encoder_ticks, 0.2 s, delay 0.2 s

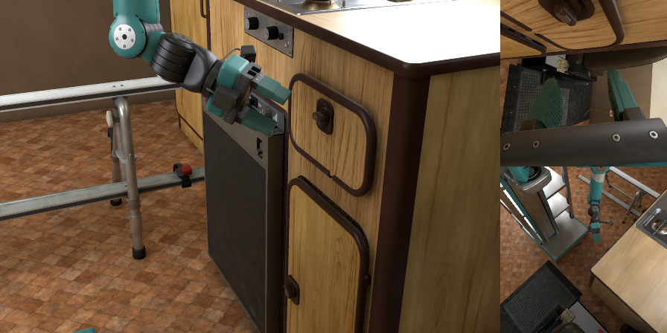R joints -48 94 98 67 -6 17, 632 -18 709, 69 -60 -40, 22 -35 91, 54. Torso joints 714. Camera 229 -867 1056, 35 83 -43, 92 -39 -1
1505,3123,3158,2811,1977,2244,54,714

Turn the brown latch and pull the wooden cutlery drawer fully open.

1497,3139,3144,2832,1972,2232,51,714
